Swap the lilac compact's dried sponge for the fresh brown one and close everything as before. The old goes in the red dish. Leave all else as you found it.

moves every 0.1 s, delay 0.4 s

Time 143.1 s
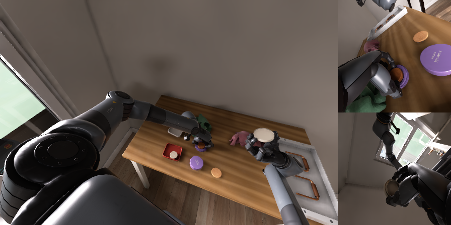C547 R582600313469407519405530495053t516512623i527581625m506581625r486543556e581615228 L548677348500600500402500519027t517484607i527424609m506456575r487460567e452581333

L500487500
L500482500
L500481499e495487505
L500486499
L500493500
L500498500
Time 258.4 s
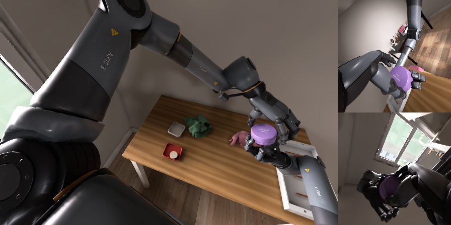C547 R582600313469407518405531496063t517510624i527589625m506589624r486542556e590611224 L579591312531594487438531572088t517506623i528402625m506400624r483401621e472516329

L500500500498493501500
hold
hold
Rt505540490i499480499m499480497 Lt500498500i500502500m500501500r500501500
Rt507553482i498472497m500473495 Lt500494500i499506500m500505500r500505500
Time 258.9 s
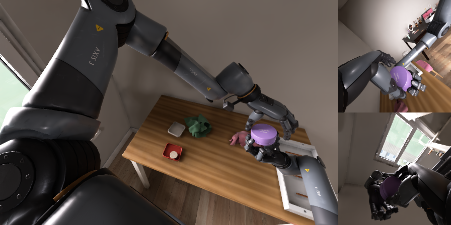C547 R582600313469407518405531496063t516510624i527589625m506590624r486542556e589611224 L579591312530594487418533547088t517506623i528402625m506400624r483401621e466516330

Rt507555480i498471497m500471494
Lt500499500i500505500m500505500r500505500
Li499505500m500505500r500505500
Li499506500m500505500r500505500
Li499505500m500505500r500505500
Li499505500m500505500r500505500
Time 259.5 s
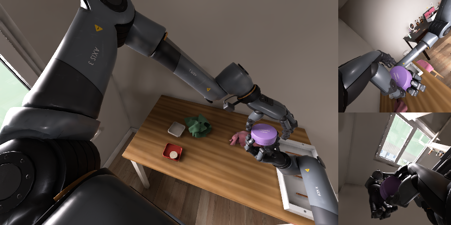C547 R582600313469407518405531496062t517510624i527589625m506589624r486542556e589611224 L579591312530594487418533547079t517502623i528407625m506405624r483406621e465516330

Li499505500m500505500r500505500
Li500505500m500505500r500505500
Li500505500m500505500r500505500
Li500505500m500505500r500505500
Li500501500m500505500r500505500
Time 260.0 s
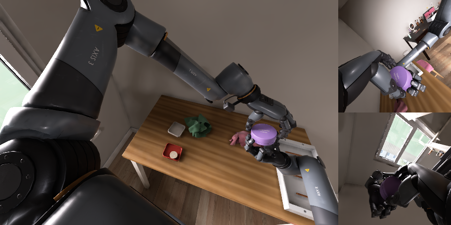C547 R582600313469407518405531496062t517510624i527589625m506589624r486542556e589611224 L579591312530594487418533547073t517504623i527415625m506413624r484413621e465516330

Lm500505500r500505500
Li500499500m500505500r500505500
Lt500484502i499508500m500503500r500504500
Lt501462499i498519497m500509498
L499500500t503442490i498529493m500515496
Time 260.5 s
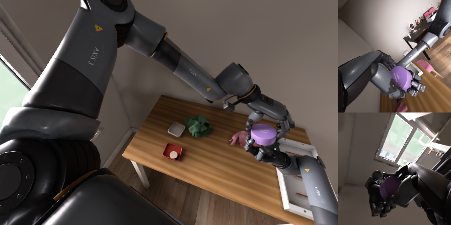C547 R582600313469407518405531496062t517511624i527589625m506590624r486542556e589611224 L579591312530594487418533547068t517504623i527419625m506419625r485421621e465516330

Lt504441487i497531491m500517495
Lt505442487i497532491m500518495r500501500
hold
L501499500502505499500
L501499500504512498500t507444488e510496496
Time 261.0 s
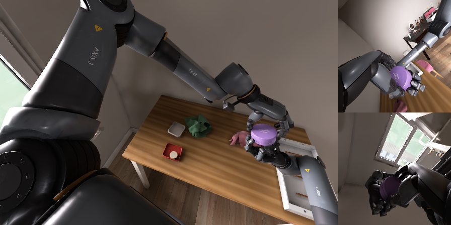C547 R582600313469407518405531496062t516510624i527589625m506589624r486542556e589611224 L578591312530594487418533547063t515499624i527420625m506419625r485424621e465516331

L500500499505516497500
L500500499506518497500
Rt510555479i498471496 L500500499506518497500
L500499500506517497500
L500499500504512498500
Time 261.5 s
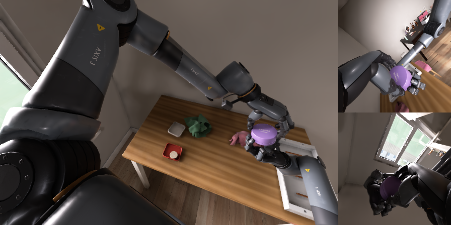C547 R582600313469407518405531496062t515510623i527589625m506590624r486542556e589611224 L578591312531594487426533559063t516499624i527419625m506419625r485425621e468515330

L500500500502506499500
L500500499
hold
hold
Rt511555479m499471493 L500499500501504499500
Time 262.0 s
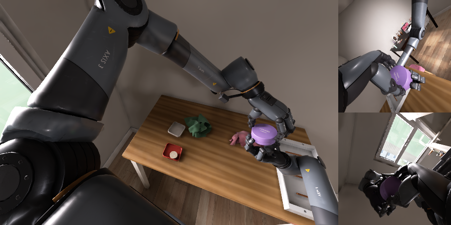C547 R582600313469407518405531496062t515510623i527589625m506590624r486542556e589611223 L578591312532594487443530577063t518499624i527419625m506419625r485425621e473516329

L500499499503508498500
L501500499504510498500
L501500499504511498500
L500499500502508499500
L500499500501504499500
hold
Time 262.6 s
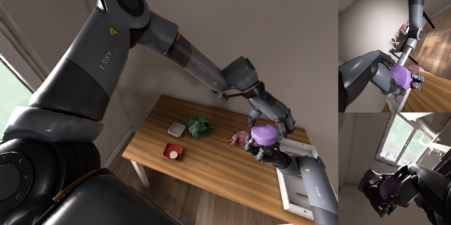C547 R582600313469407518405531497062t516510624i527589625m506589624r486542556e589611223 L578591312532594487449529581063t518499624i527419625m506420625r485425621e474516329

hold
L500499499502507499500
Rm499472494 L500499499505514498500t503444487
L500499499506516497500
L500500499505517496500
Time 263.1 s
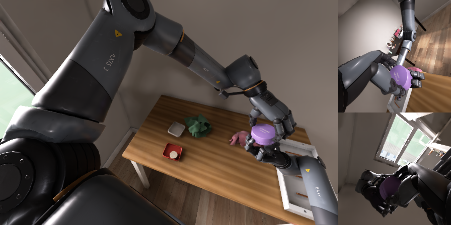C547 R582600312469407518405531496062t518510624i527589625m506589624r486542556e589611223 L578591312533594487457528586063t518499624i527419625m506420625r485425621e476517329

L500500500505517496500e515502495
L500499500506516497500
L500499499504511498500t499445487i497534491
hold
hold
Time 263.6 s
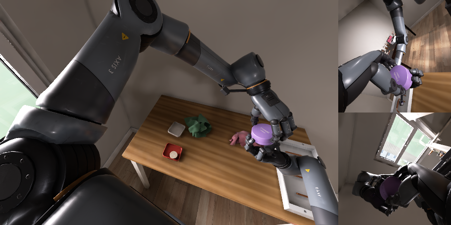C547 R582600313469407518405531497062t515510623i527589625m506589624r486542556e589611223 L578591312534593486479522595063t520498624i527418625m506420625r485425621e481518327

hold
L500499500502506499500
Rt512555479m499471494 L500499500504510498500
L501499500504511498500
L501499500504511498500t498445487
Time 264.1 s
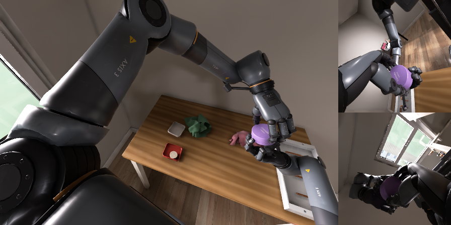C547 R582600313469407518405531497062t515510623i527589625m506589624r486542556e589611223 L578591312534593485491519598063t519498624i527418625m506419625r485425621e483518326

hold
hold
L499499500
Rm499472494
L500499500501503499500
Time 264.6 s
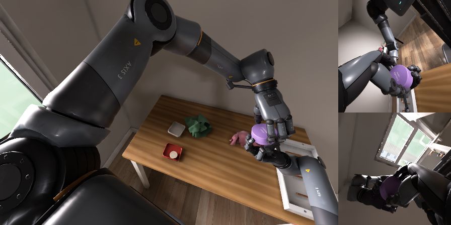C547 R582600313469407518405531497062t516510624i527589625m506589624r486542556e589612223 L578591312534593485505514599062t519498624i527418625m506420625r485425621e486519325

L500500500503508498500
L500500500504512498500
L499500499503510499500
L499499500502505499500
Rt512555479m499471494 L499499500
